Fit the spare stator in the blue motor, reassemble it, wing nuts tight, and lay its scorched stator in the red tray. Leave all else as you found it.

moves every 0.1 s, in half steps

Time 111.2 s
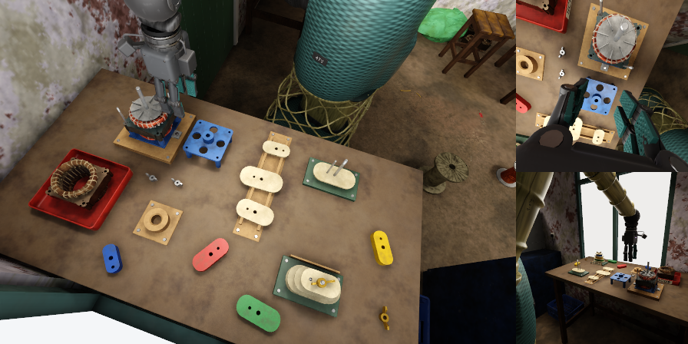C563 R466616350499600500532500595055e510507449

R569568479e517508470
R554568483e508512471
R537554489
R525536493
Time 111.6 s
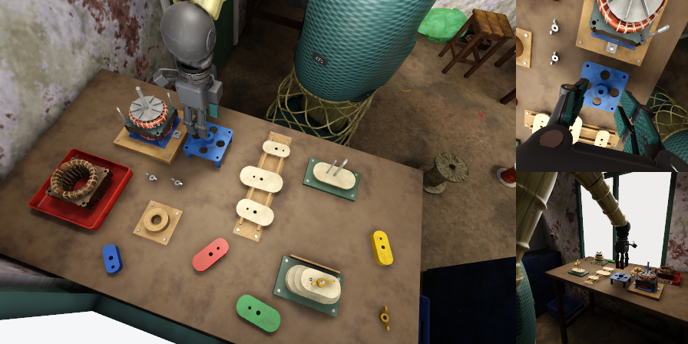C563 R476629346499600500532500595055e513509442

R512518496
hold
hold
hold
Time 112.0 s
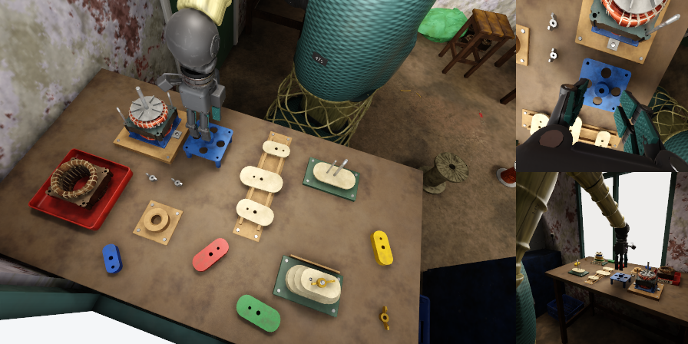C563 R477631346500600500532500595055e514509441

R502518501
R502538501
R501548498
R501544498
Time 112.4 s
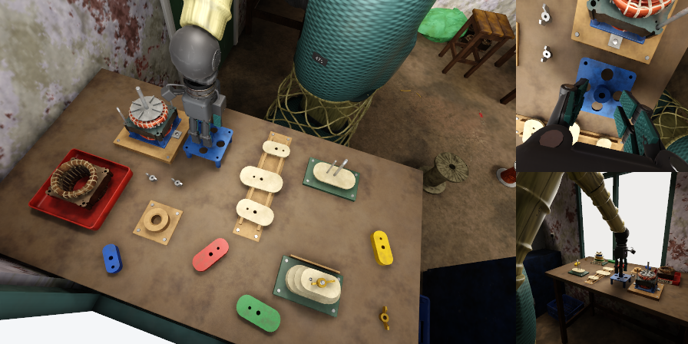C563 R477639346500600500532500595055e513511438

R500538500
R499532502
R500518500
hold
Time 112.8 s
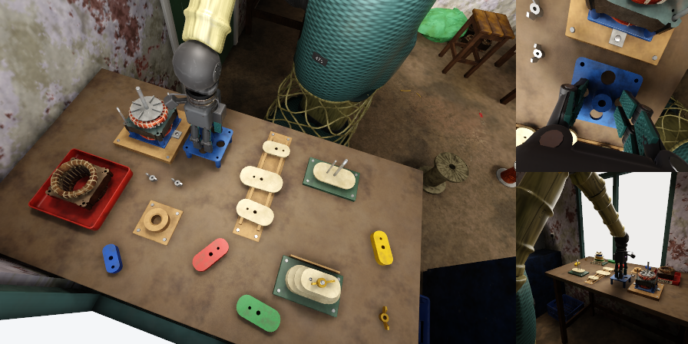C563 R477644346500600500532500595055e512513435

hold
R502500501500500500460
R500500500500500500460
R500500500500500500460
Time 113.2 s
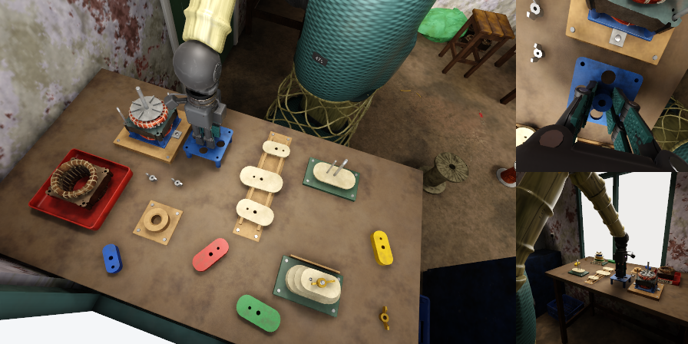C563 R477644346500600500532500595027e512513435

R500500500500500500472
hold
hold
R500478500
R500454500
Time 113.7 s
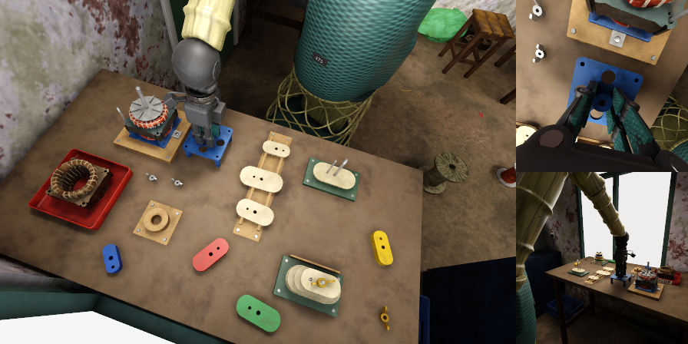C563 R477642346500600500532500595027e512513435

R502426501e505478536
R501408503e506476543
R497400501e512476544
R493398501e512478539
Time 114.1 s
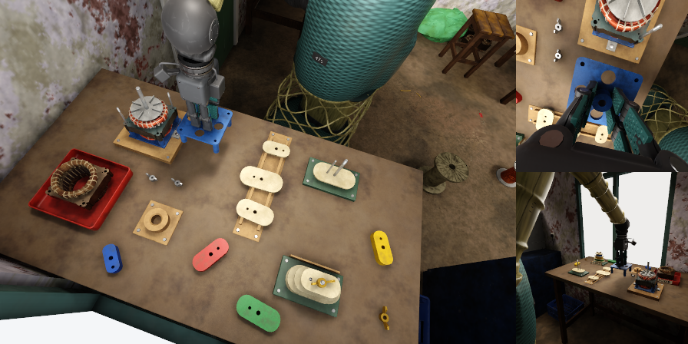C563 R477622346500600500532500595027e514508444

R486400503e508480538
R474404507e501486535
R453418513e486492533
R433432520e473496530
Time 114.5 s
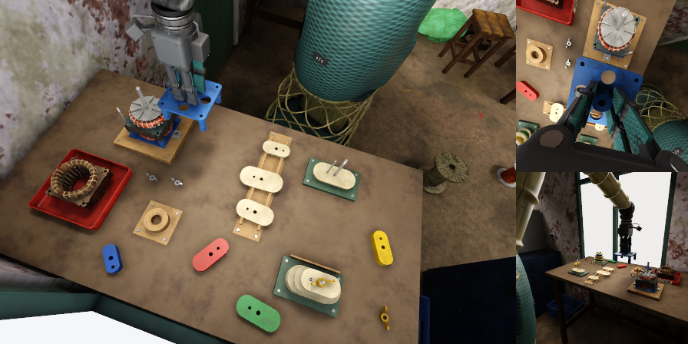C563 R469602349500600500532500595027e514505452

R419450525e462502524
R411466527e458506519
R409482528500500500500e453510515
R409494528
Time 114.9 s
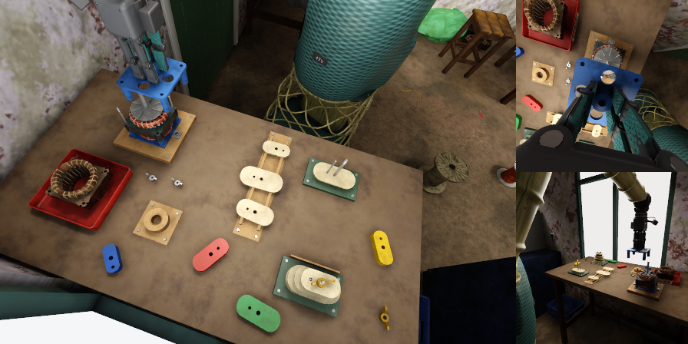C563 R449596355500600500532500595027e504506457

R423504525
R442512520
R468532509
R488548504
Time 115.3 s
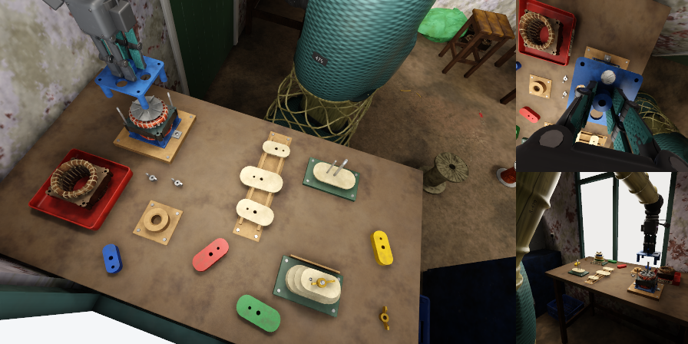C563 R438602358500600500532500595027e497508457

R497546501
R502534501
R503518499
hold
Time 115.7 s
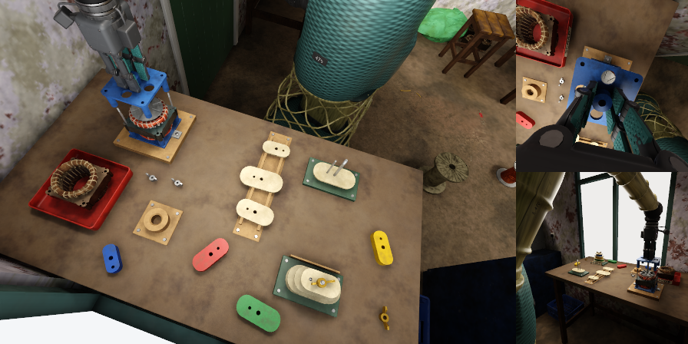C563 R438608358500600500532500595027e496510456

hold
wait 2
R502500501
R504502502
R502506501
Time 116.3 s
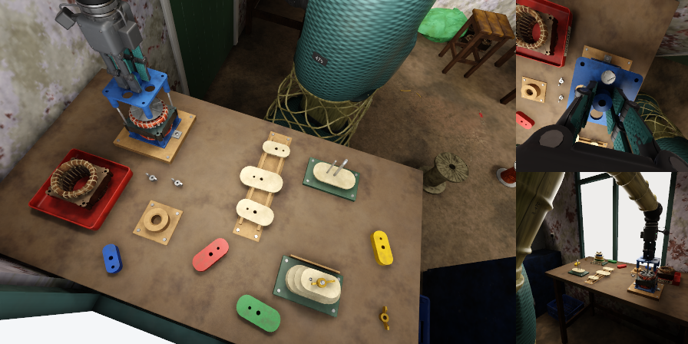C563 R438609358500600500532500595027e496510456

R502510501
R500514500
R500512500e489504500
R501510498
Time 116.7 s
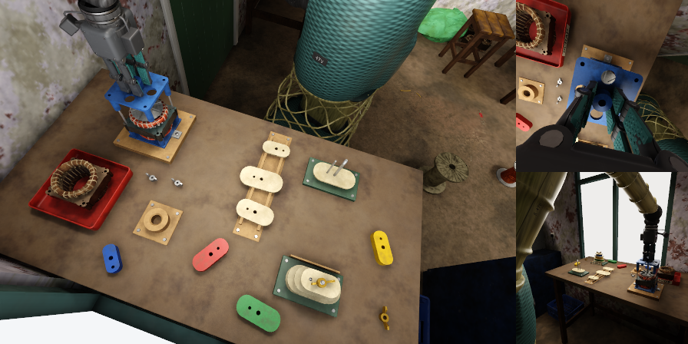C563 R438612358500600500532500595027e495510455

R500510500
hold
hold
hold
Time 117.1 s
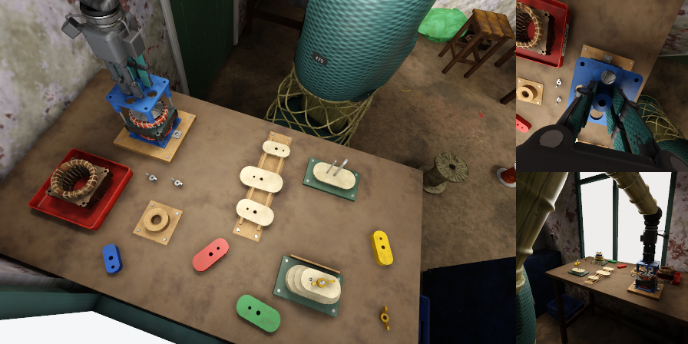C563 R438613358500600500532500595027e494511455

R502516501
R503534499
R501544498
R500544500
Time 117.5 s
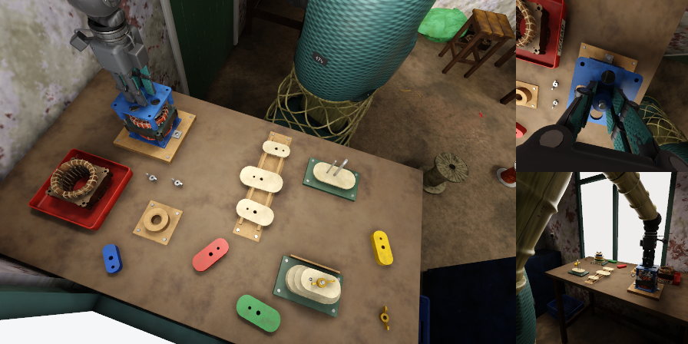C563 R438621358500600500532500595027e493512453

R500538500
R502530501
R502516501
hold
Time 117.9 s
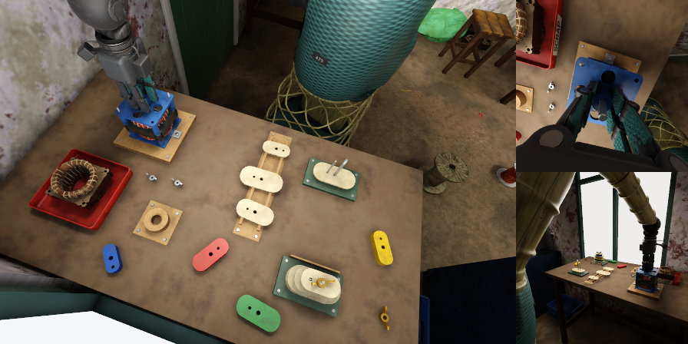C563 R438626358500600500532500595027e492513451

hold
R500502500500500500529
R500500500
R500498500
hold
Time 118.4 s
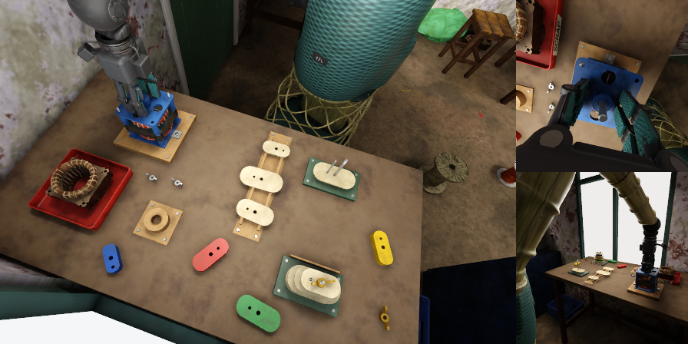C563 R438626358500600500532500595056e492513451

hold
hold
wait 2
R502478501
R502456501e503492519
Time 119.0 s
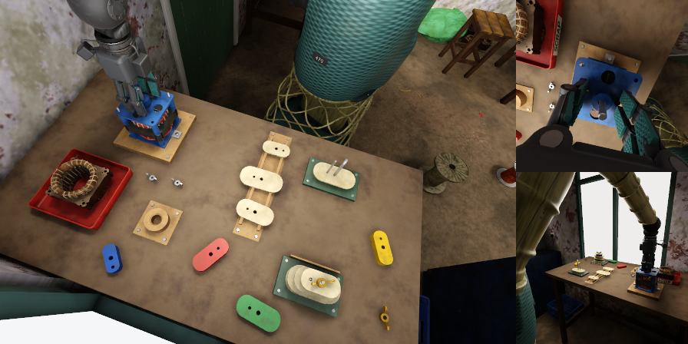C563 R438624358500600500532500595056e493513451

R502432501
R499422497500500500480
R503434482500502500500
R506458464501504498500
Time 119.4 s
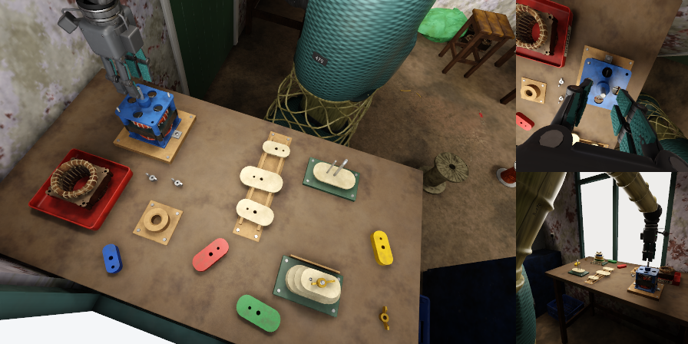C563 R438609357500600499533501595036e495510455

R507486440501508498500
R506510421500510500500
R508528411500510500500
R509538409500510500500
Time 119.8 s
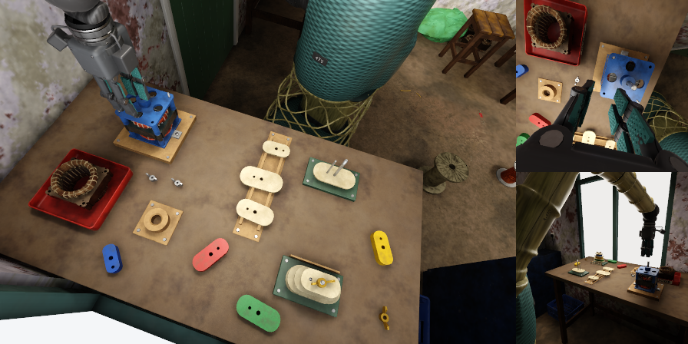C563 R440610341501600500539500592036e496516441

R509550415499510502500e494548424
R508562423499510502500
R505576439497508501500
R505588457498506499500
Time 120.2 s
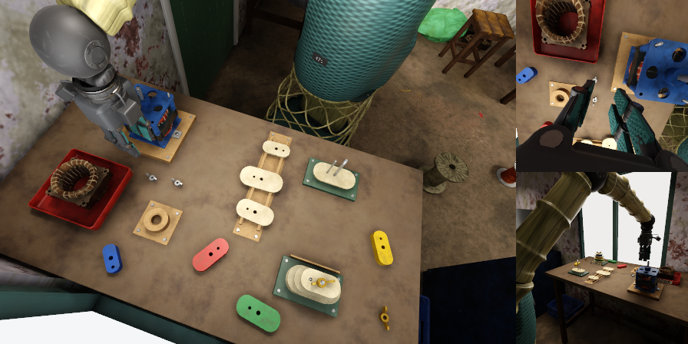C563 R441620326500600501545499589036e495527425

R503590476
R502584486
R501564492497502501500
R499540497
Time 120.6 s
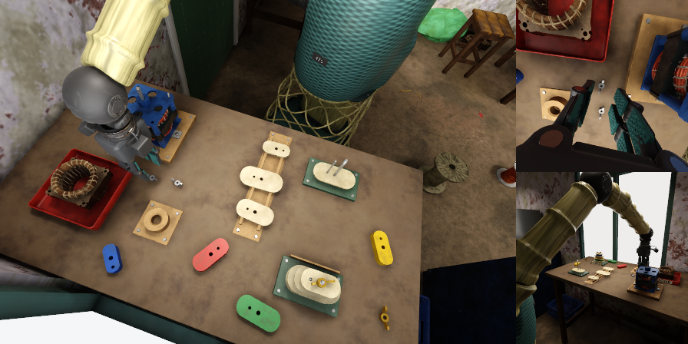C563 R442641320501600500547500588036e493534417

R499518502
R502506501
hold
hold
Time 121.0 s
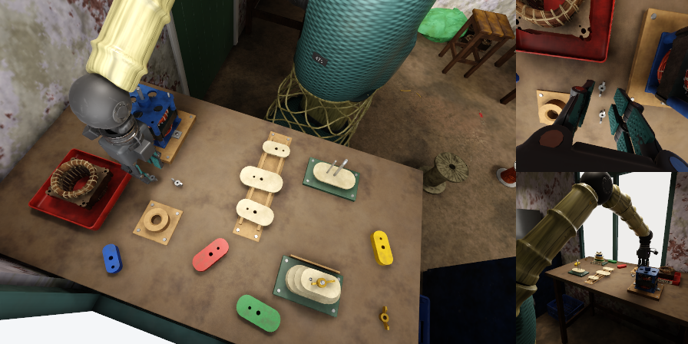C563 R442643320500600499547500588036e493535417

R499516502e490506498
R497534501e488512493
R498540499e491516490
R500536500e493514491
